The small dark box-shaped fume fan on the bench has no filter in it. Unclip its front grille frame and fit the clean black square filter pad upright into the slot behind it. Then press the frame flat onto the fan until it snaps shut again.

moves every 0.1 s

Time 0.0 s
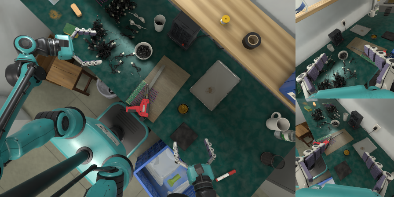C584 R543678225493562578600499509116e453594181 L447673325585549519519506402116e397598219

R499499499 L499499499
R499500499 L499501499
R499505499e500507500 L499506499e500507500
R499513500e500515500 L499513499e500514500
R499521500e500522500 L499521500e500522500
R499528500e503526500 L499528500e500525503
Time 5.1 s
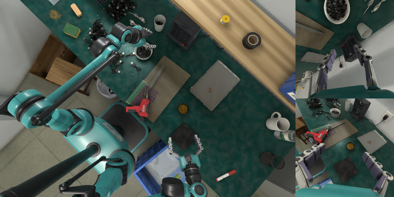C584 R543714225493563578600500509116e453631181 L506715354549582529477480595062e407633258

L527500514526535516500
L527500513526535517500
L527500513526535517500
L527500513526534517500
L526500514525534517500
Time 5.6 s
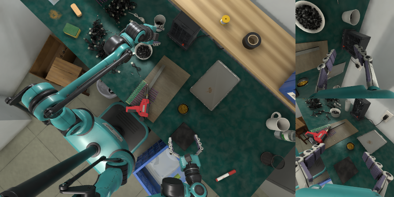C584 R543714225493563578600500509116e453631181 L517716359545582536531448580062e415635264

L527500514525534518500
L527500514525534518500
L527500513525535519500
L526500513525534519500
L526499513525534519500
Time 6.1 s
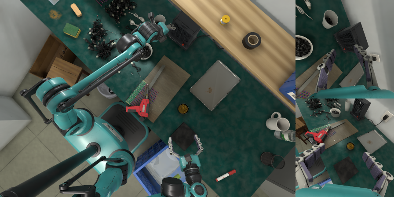C584 R543714225493562578600500509116e453631181 L529716365543579543574442534062e423639269

L527499513525534519500
L527500513525534519500
L526500514525534519500
L527500513526533519500
L526499513526533520500
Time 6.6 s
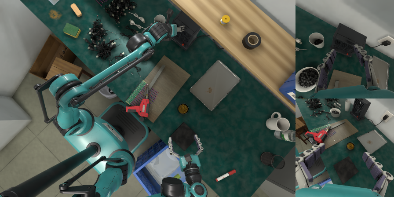C584 R543714225493562578600500509116e453631181 L540717370544575549590463476062e431644273

L526499513525532520500
L523499512523530518500
L521500511520526516500
L515499508516520512500
L511499505511514508500
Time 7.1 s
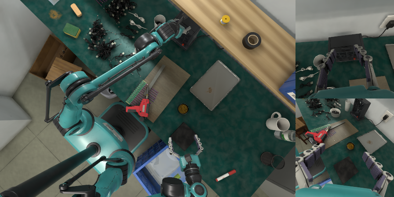C584 R543714225493562578600500509116e453631181 L549717375547570554578496438062e437648276

L505498502506508504500
L502498501
hold
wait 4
L498498499
L497497499
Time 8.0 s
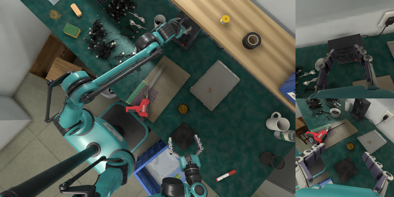C584 R543714225493562578600500509116e453631181 L550717375548569554575500434062e438649277

hold
hold
hold
L501504503
L504509506
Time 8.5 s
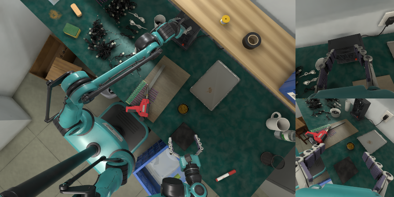C584 R543714225493562578600500509116e453631181 L550717375548569554575500434062e438649277

L505513508
L506514508
L504513507
L503511505
hold
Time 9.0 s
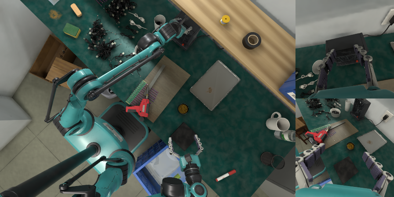C584 R543714225493562578600500509116e453631181 L552723378548569554575500434062e441652280

hold
hold
L499499500500500500460
L499499500500500500460
L499499500500500500460
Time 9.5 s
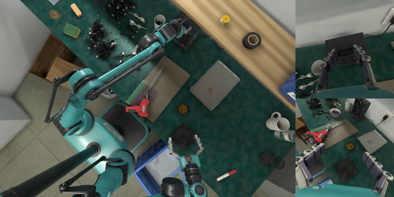C584 R543714225493562578600500509116e453631181 L553724379548570554575500434046e441653280

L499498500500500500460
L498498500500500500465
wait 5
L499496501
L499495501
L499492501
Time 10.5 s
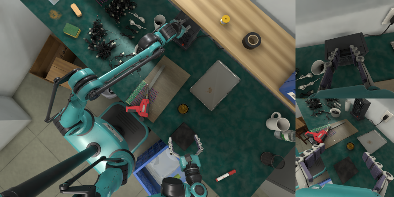C584 R543714225493562578600500509116e453631181 L553724379548570553575500434035e442653280

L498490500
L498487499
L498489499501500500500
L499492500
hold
